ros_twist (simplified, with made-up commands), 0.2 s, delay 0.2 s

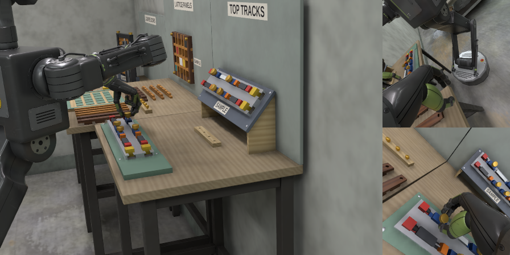R 479 12 69, 0 0 -100, 88 -48 0, 22, tips 15 27 124, 24 64 125, 6 64 125, -10 43 56, -22 41 51. L 403 322 65, 0 0 -100, 66 75 0, 30, tips 15 -24 124, 24 -69 125, 6 -70 125, -10 -40 66, -21 -39 60. Base. Camera -781 -1276 516, 75 59 -28, 60 -80 -6

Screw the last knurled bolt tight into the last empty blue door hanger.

right_twist: {linear: {x: -0.004, y: 0.002, z: 0.000}, angular: {x: 0.02, y: 0.02, z: 2.00}}
right_gripper: {position: 0.030}
right_thumb: {thumb_x: -0.001, thumb_y: 0.008, thumb_z: -0.001}
right_index: {index_x: 0.000, index_y: 0.000, index_z: 0.000}
right_middle: {middle_x: 0.000, middle_y: 0.000, middle_z: 0.000}
right_ring: {ring_x: 0.000, ring_y: -0.005, ring_z: 0.015}
right_little: {little_x: 0.000, little_y: -0.001, little_z: 0.008}
left_twist: {linear: {x: 0.001, y: -0.002, z: 0.000}, angular: {x: 0.00, y: 0.00, z: 0.00}}
left_gripper: {position: 0.030}
left_thumb: {thumb_x: 0.000, thumb_y: 0.000, thumb_z: 0.000}
left_index: {index_x: 0.000, index_y: 0.000, index_z: 0.000}
left_middle: {middle_x: 0.000, middle_y: 0.000, middle_z: 0.000}
left_ring: {ring_x: 0.000, ring_y: 0.000, ring_z: 0.000}
left_little: {little_x: 0.000, little_y: 0.000, little_z: 0.000}
cmd_vel: {linear: {x: 0.000, y: 0.000}, angular: {z: 0.00}}
